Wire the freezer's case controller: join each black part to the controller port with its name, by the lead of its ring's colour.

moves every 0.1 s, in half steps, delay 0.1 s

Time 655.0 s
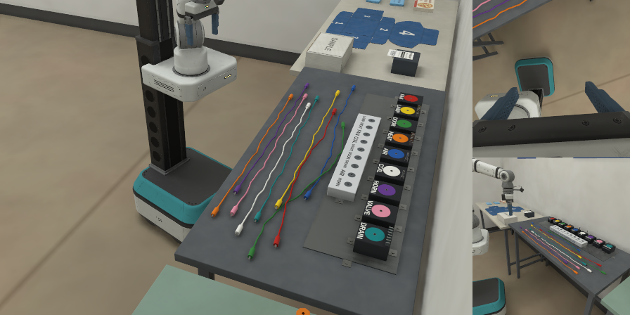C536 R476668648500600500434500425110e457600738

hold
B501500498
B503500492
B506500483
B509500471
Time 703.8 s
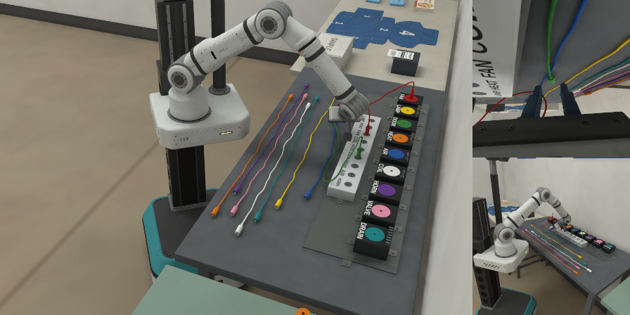C536 R597739630498568573400500497029e533640616

R498508530500496500500
R496514548500496500500
R497516557500494500500
R496520548
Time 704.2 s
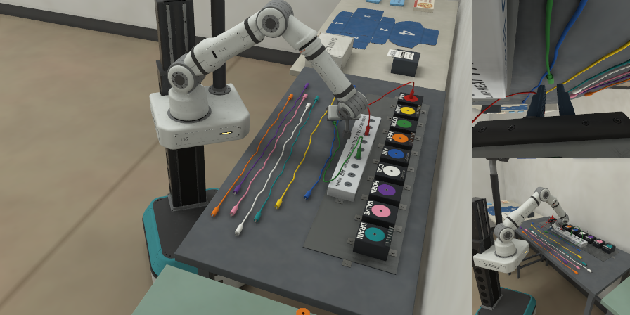C536 R596741637496568573400500494018e534640619

R497522531
R490520515
R488514507
R488510502
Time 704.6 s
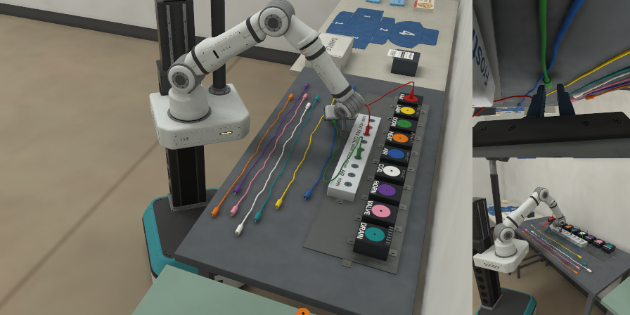C536 R595745643495568573400500493018e536640622

R488514500
R491516500
R491520500
hold
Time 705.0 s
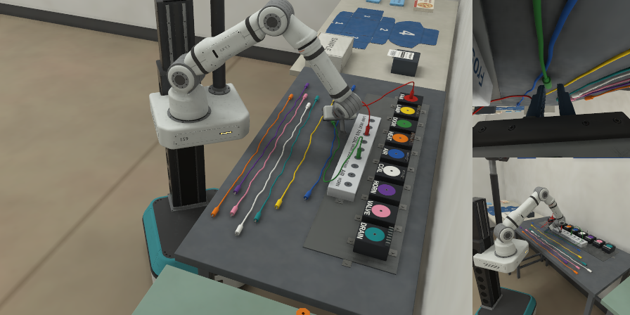C536 R594745643496568574400502493019e535640622

R491520500497498504500
hold
hold
hold
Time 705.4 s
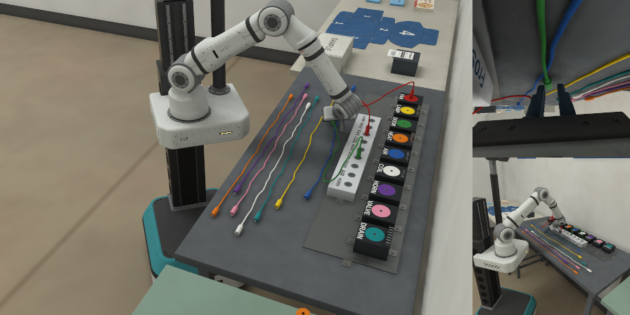C536 R595745643497567574400503493019e535640622

R489510501
R489504501
R492504502
hold
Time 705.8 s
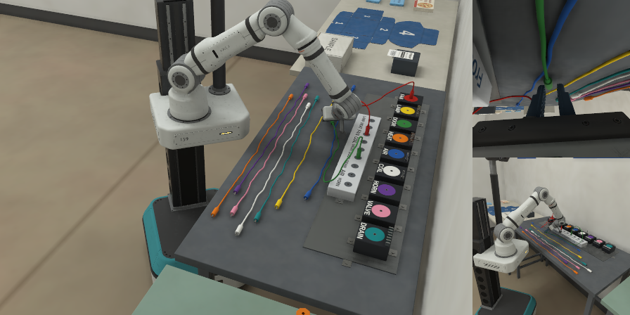C536 R594745643496568573400502493018e535640622

hold
hold
R498504501499500503482
hold
